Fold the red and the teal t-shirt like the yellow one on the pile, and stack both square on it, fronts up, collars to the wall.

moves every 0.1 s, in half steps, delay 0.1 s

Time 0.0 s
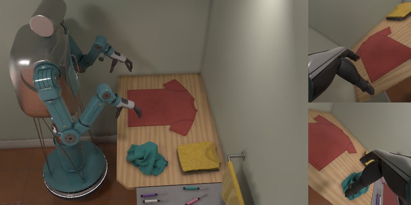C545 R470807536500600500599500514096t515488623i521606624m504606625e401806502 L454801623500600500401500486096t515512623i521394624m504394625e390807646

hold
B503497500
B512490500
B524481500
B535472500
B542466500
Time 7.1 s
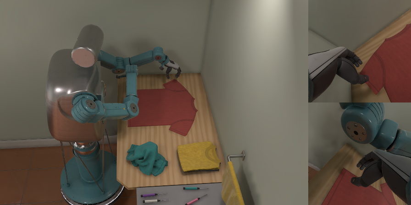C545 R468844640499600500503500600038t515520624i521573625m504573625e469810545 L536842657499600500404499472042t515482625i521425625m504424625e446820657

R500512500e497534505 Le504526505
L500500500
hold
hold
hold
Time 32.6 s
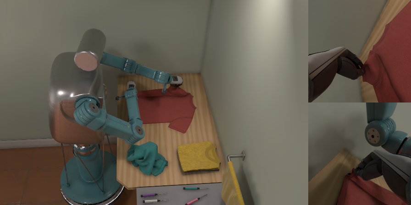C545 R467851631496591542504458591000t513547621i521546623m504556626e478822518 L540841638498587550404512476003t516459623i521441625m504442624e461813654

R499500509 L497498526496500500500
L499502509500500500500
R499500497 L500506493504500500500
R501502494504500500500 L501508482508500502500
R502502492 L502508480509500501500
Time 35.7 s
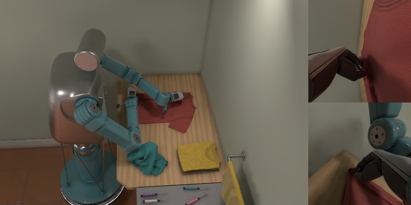C545 R467855625495584554505446584011t515534624i521559626m504560625e475826507 L542855622497570571403515480017t515469624i521437626m504437625e466817633

hold
Rt500498500i500504500m500503500 Lt500503500i500496500m500496500
hold
Rm500503500
hold
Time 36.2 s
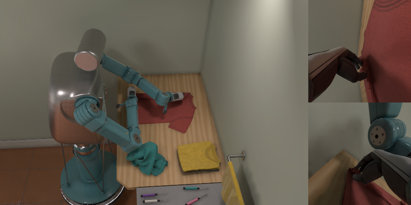C545 R467855625495584554505446584019t515530624i521564626m504564625e475827507 L542855622496570571403515480025t515473624i521433626m504432625e466817633

hold
hold
Rt500496500i500504500m500504500 Lt501505500i500496500m500496500
hold
hold
Rt500498500
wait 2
R501498498t500498500i500502500m500502500 L502492492t500504500i500495500m500496500
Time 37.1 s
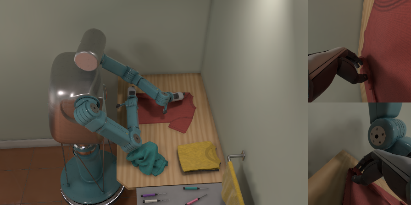C545 R467855625495584554505446584027t515526624i521568626m504568625e475826507 L542855622496570571403515480034t515478624i521429626m504429625e466817633

R500496496 L505478480t500507500i500493500m500493500
R501496494t500497500i500503500m500503500 L504468477497504501500t500504500i500496500m500496500
R501494491 L502470488493510505500t500504500i500496500m500496500e508488518
R501494491t500496500i500503500m500503500 L500476500487514506500t500503500e502490536
R502492492t500497500 L501476505485516505500
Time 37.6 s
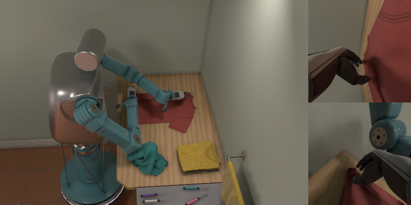C545 R468854623495584554505446584034t515522624i521571626m504571625e475826505 L542849619499574568402512485047t515484624i521422626m504422626e468815635

R501492494t500496500i500504500m500504500 L503476506484518504500i500498500m500498500
R500492493 L505478507484520507500
R501492494t500496500i500504500m500504500 L508480509482522508500t500501500
R501490494497500501500 L510478510482522508500
R501488498493502500500t500497500i500503500m500503500 L509480512482522508500t500501500m500499500
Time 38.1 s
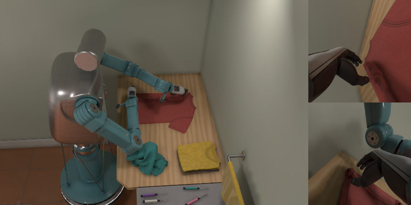C545 R468852622495584554505447584044t515517624i521576626m504577625e476826504 L544843620505583555400505502050t515486624i521420626m504420626e466813645

R500488500488502500500 L511482513480522507500t500501500
R502486501486502501500t500498500i500502500m500502500 L513484514480524507500t500501500i500499500
R504486500484504500500 L513486514479526509500t500501500
R503484502484504500500t500498500i500502500m500502500 L513486514479526509500t500501500i500498500m500499500
R503484502484504500500 L512488516479524509500t500501500
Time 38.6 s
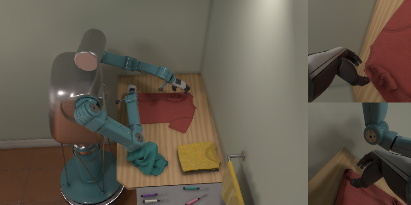C545 R469848621496590543507458590049t515515624i521579626m504579625e479823507 L547839623509592537403500524052t515487624i521419626m504419626e464810654

R504484500484504500500t500498500i500502500m500502500 L512492516479526509500t500501500
R503484502484502500500e521474524 L513496514482526508500t500501500
R505486503482502499500t500498500i500502500m500502500 L510496515484528507500
R505488503482504499500 L510496515489530507500
R505488503484504500500 L510496515491530508500
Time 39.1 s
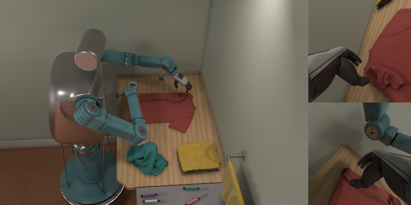C545 R470845621498596529510472595054t515513624i521581626m504582625e483817514 L550838626509597521412498547054t515488624i521418626m504419626e463806660

R502490504486504501500 L509496512491530508500
R504492505487504499500 L509498512491530508500
R502492508485504498500 L508498514492530507500
R502490508485504498500 L508496514492528507500
R501492510487502499500e513470530 L508498514493526508500
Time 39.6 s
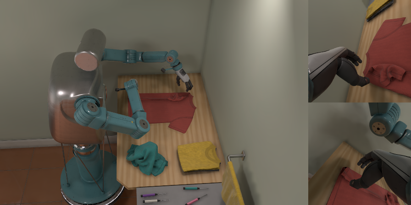C545 R471843622499599516513485598055t515512624i521582626m504582625e485812521 L552837629507599510428498569054t515488624i521418626m504419626e466802660

R501494510488502500500e514464529 L508500514493526508500
R501494510488504500500e512464528 L506500513494524506500
R501494510488504500500e509468528 L506498513493522505500
R501496510489502499500e508470526 L507500511494522506500
R501494510491502499500e507470525 L507500511495520504500
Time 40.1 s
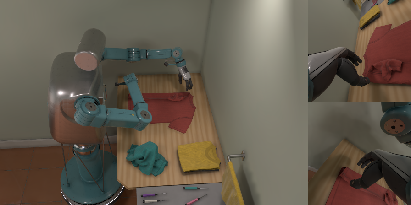C545 R471841624500600505516495599055t515512624i521582626m504582625e488803529 L554837632502600503444499583054t515488624i521418626m504419626e472795655

R501496510491502499500e505470524 L506498510495518504500
R500498507494502499500e503478518 L502500508496514502500
L502500501499508502500
L500500500
hold
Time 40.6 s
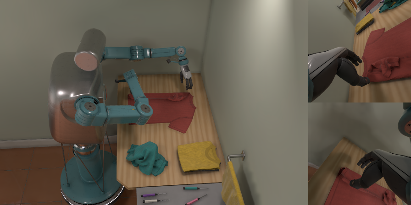C545 R471841626500600501517499599055t515512624i521582626m504582625e489799532 L555837633500600500453500588054t515488624i521418626m504419626e476789650

hold
R501504505t501501500 L500508504499498497500t500499500m500501500
R501510510499498502500t501503500i500497500m500497500 L497516505500498496500t500498500i500502500m500502500
R499516513499496502500t501505500m500498500 L496522507501500494500t500495500i500503500
R498518515500496500500t501513498i499492499m500496499 L497522505500500493500t500498500i500502500m500502500
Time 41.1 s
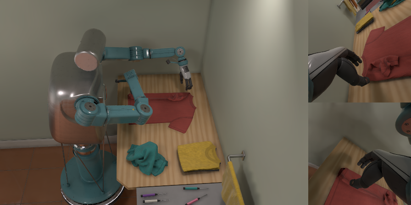C545 R471842627499600500516500599051t515515624i521580626m504580625e488800533 L554840634503600501453501588051t515486625i521420626m504420626e474792652

R499520513500496500500t500503500i500496500m500496500 L499526506501500491500t500497500i500502500
R499522513498494499500t500507499i500494499 L498528508501500491500t500492499i500505499m500504499
R499522511500494500500t499498501i500499501m500499501 L497530505501500491500t500500499i500501500m500501500
R500522507500494500500t499500500i500499500m500499500 L497530505501500491500t500495499i500504499m500503499
R500524504t500507499i500494499m500496499 L498530503501500491500t500500501i500502500m500502500
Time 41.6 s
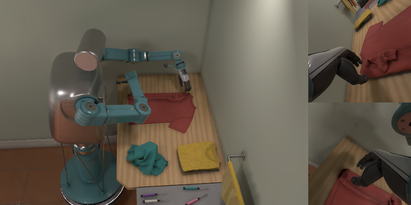C545 R471848630500600500511500599040t515521624i521574626m504577626e486801536 L554847636511599501453504588043t515482624i521423625m504423625e470799655

R501524503t500499500i500499500m500497500 L499528502t500497500i500503500m500501500
R500524500t500503500i500497500 L500528500499500497500t501491499i500506499m500503500
R500522500t500496501i500503501 L501526498t500501500i500501500m500501500
R500520500m500499500 L501524498i500499500
R500516500i500502500 L502518501
